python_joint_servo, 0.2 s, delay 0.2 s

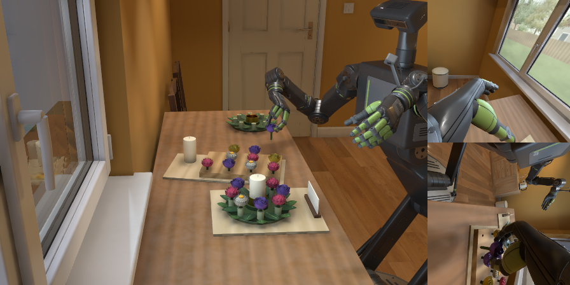R joints -2 47 30 122 101 -98 -93, 348 -310 973, 56 18 -81, -30 95 1, 33, tips 15 22 124, 24 70 125, 7 71 125, -10 43 56, -22 42 51. L joints 41 65 -2 142 42 -102 118, 441 330 1188, 78 -34 -53, -43 -90 -6, 96, tips 15 12 123, 21 -106 124, 4 -106 125, -13 -107 122, -28 -104 102. Torso joints 411. Base. Camera 1128 1278 1585, -30 -88 -36, -95 32 -1
right.servo_j([-0.035, 0.812, 0.517, 2.137, 1.764, -1.704, -1.625])
right.gripper.move(0.033)
right.move_thumb(0.015, 0.022, 0.124)
right.move_index(0.024, 0.070, 0.125)
right.move_middle(0.007, 0.071, 0.125)
right.move_ring(-0.010, 0.043, 0.056)
right.move_little(-0.022, 0.042, 0.051)
left.servo_j([0.714, 1.137, -0.042, 2.473, 0.737, -1.780, 2.062])
left.gripper.move(0.096)
left.move_thumb(0.015, 0.012, 0.123)
left.move_index(0.021, -0.106, 0.124)
left.move_middle(0.004, -0.106, 0.125)
left.move_ring(-0.013, -0.107, 0.122)
left.move_little(-0.028, -0.104, 0.102)
torso.move(0.411)
base.move(0.000, 0.000, 0.000)

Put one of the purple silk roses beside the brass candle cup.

right.servo_j([-0.274, 0.846, 0.863, 2.015, 1.810, -1.711, -1.700])
right.gripper.move(0.018)
right.move_thumb(0.016, 0.029, 0.123)
right.move_index(0.023, 0.067, 0.125)
right.move_middle(0.006, 0.066, 0.123)
left.servo_j([0.725, 1.137, -0.047, 2.471, 0.739, -1.785, 2.061])
torso.move(0.410)
